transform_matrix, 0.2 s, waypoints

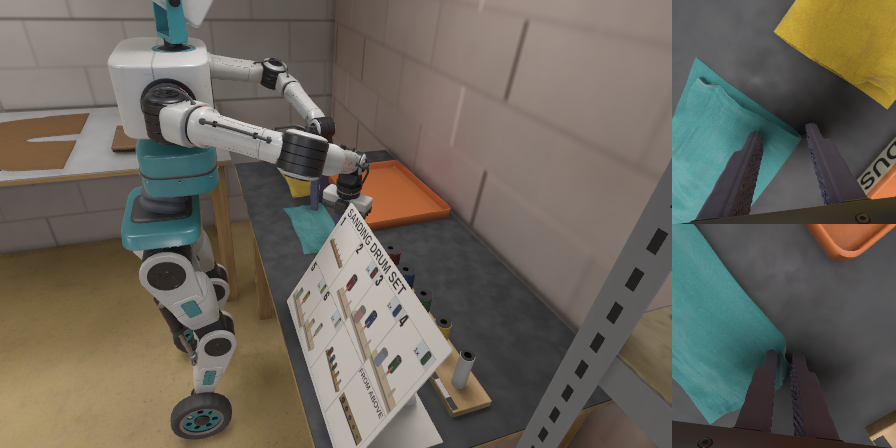R 453 -225 14, -3 4 -100, 72 -70 -5, 15. L 445 6 14, -4 -3 -100, 69 72 -5, 46. Base. Camera 124 -1129 714, 27 79 -55, 96 -29 5
right matrix: 0.698 0.716 -0.034 0.453 0.716 -0.696 0.042 -0.225 0.006 -0.054 -0.999 0.014; gripper: 0.015
left matrix: -0.720 0.693 -0.040 0.445 0.694 0.719 -0.034 0.006 0.005 -0.052 -0.999 0.014; gripper: 0.046
base: 0.000 0.000 0.000

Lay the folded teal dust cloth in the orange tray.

right matrix: 0.699 0.714 -0.041 0.445 0.715 -0.698 0.038 -0.217 -0.001 -0.056 -0.998 0.013; gripper: 0.003
left matrix: -0.727 0.685 -0.035 0.436 0.686 0.726 -0.036 -0.003 0.001 -0.050 -0.999 0.014; gripper: 0.010
